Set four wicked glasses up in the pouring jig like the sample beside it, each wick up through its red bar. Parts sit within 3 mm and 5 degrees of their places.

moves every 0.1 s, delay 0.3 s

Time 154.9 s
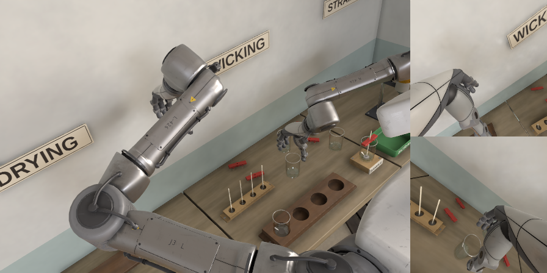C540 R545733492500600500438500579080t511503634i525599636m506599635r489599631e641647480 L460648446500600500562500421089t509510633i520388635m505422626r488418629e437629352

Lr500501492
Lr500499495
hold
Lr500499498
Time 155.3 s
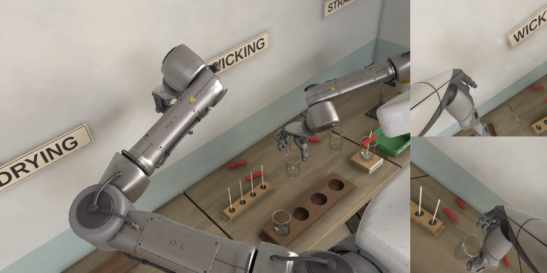C540 R545733492500600500438500579080t511503634i525599636m506599635r489599631e641647480 L460648446500600500562500421073t509510633i517388634m507453581r489458576e437629352

hold
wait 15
R500510499i500501500m500499500r500499500 Lt500497501i499505501
R501521500t501504500i500498500m500496500r500496500 L500498498t501494501i499509501
R501526499t501507500i500494500m500492500r500493500 Lt502491501i500511501
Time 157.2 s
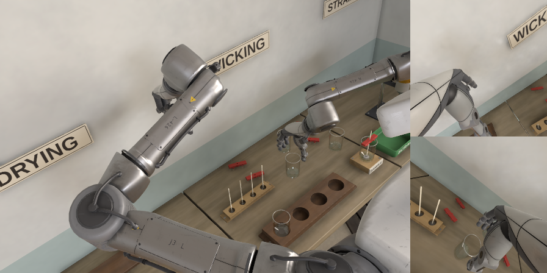C540 R545733492500600500438500579080t511503634i525599636m506599635r489599631e641647480 L460648446500600500562500421073t509510633i517388634m507453581r489457572e437629352

R500524499t502510500i500491500m500490500r500490500 L501500499t501490500i500510500
R500515499t502511500i500490500m500489500r500490500 L503505500t501491500i500510500
R500506498t502510500i500490500m500489500r500489500 L507513501t501491500i500510500
Rt502510500i500490500m500490500r500490500 L513525503t501491500i500510500
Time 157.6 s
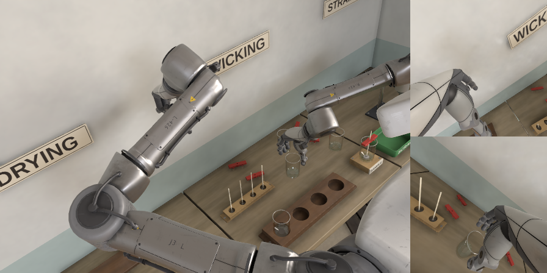C540 R545741492500600500438501579069t512508634i525595636m506592635r489593631e639652480 L460648446500600500562500421059t510502634i516399636m507453581r489457572e437629352

Rt499496500i500494500m500495500r500495500 L518537505t501491500i500510500
Ri500494500m500500499r500496500 L521544507t501491500i500510500
Rt500504499i499497499m500498499r500495500 L522547508t501491500i500510500
Rt501512499i499495499m500497499r500498500 L523547508t501492500i500511500
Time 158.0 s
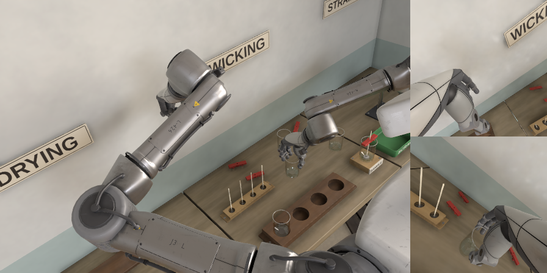C540 R545744492500600500438500579048t513518634i525582636m506582636r489580632e639654480 L464656447500600500562500421041t512490634i516413635m507453581r489457572e438635354

Rt501517498i499493498m500495499r500498500 L523548507t501493500i500506500e508527514
Rt501515498i499491498 L524548507t501492500i500505500
R500497499t501515498i499490498m500494499r500498500 L524547508t500500499
R500492499t500514498 L523547508t500496499i501507499m500499498r500500499
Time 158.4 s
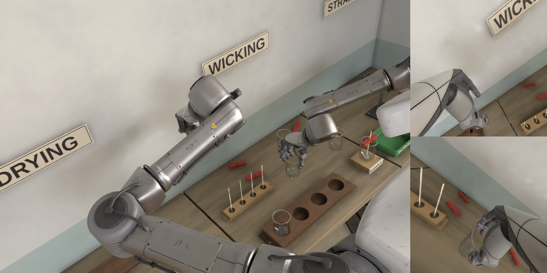C540 R545744492500600500438500579047t513517634i525580636m506581635r489576632e639654480 L473675451500600499562500421024t514479634i516425636m507454581r489457572e440647360

R500485496t500514498 L523547508t500499500i500501500m500499500r500500499
R500477486t500515498 L523548507t501496501r501500500e515529513
R499472474t500515498 L523547507t500496500m500500501r500500501e515528511
R499476460t500515498 L521544507t500495499i500504499m500500499r500500499e516528510
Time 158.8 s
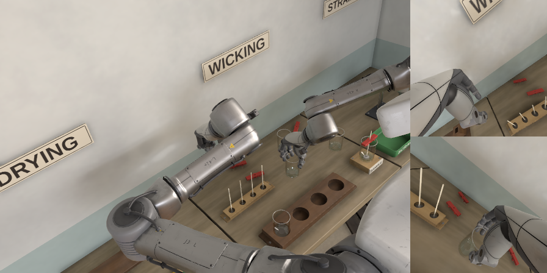C540 R545743492500600500438500579046t513517634i525579635m506580635r489574632e640652480 L483696455500600499562500421017t514475634i517431635m507453579r489457571e446660365

R498483451t500515498 L519540506t500498500i499499500m500501500r499500500e516526509
R498491446t500515498 L514530504e512519506
R498496445t500515498 L509519502m500500501r500500501e508512504
R498499444t500515498 L505509500501500499500i500499500
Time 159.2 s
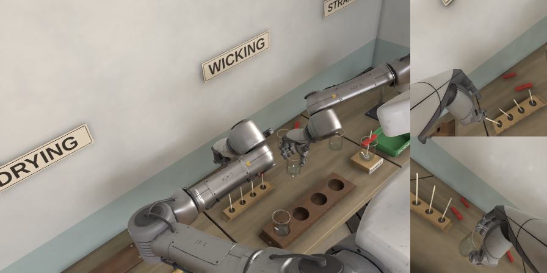C540 R545733480500600500438500579046t513517634i525579635m506580635r489574632e639649480 L493715459500600499562500421012t515470634i517431635m507453580r489457571e452671370

R498500446t500515498 L501502499
R498502448t500515498
R498504453t500515498i500491499
R499505466t499515498
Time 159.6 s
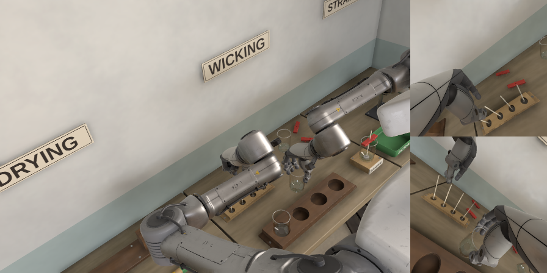C540 R544732458500600500439500579046t513517634i525579635m506580635r489574632e629656481 L496723460500600500562500421013t515470634i516428636m507453581r489457572e454674371

R499505480t499515498
R500503490t499515498
Rt499515498
Rt499515498
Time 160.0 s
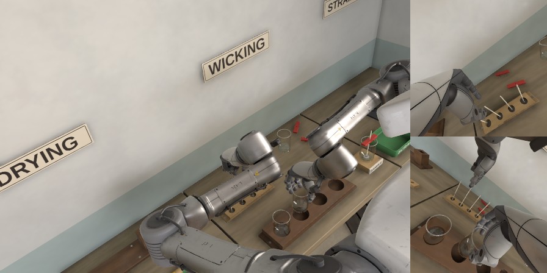C540 R543734442500600500439500579046t513517634i526579636m506580635r489574632e619664480 L496723460500600500562500421013t515470634i516428636m507453581r489457572e454674371

Rt499515498
Rt499515498
Rt499515498
Rt499515498 L500498498
Rt499515498
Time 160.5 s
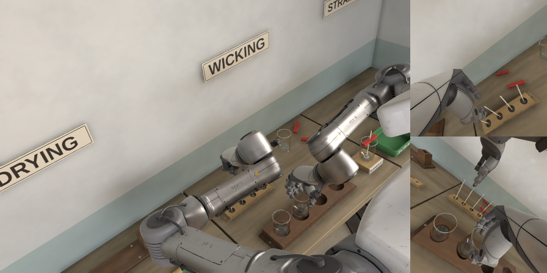C540 R543734440500600500438500579046t513517634i526579636m506580635r489574632e619665480 L496723460500600500562500421013t515470634i516428636m507453581r489457572e454674371

Rt499515498 L500498498
Rt499515498 L500499498
Rt499515498
Rt499515498
R500501499t499515498
R500506500t499515498
R501511500t499515498
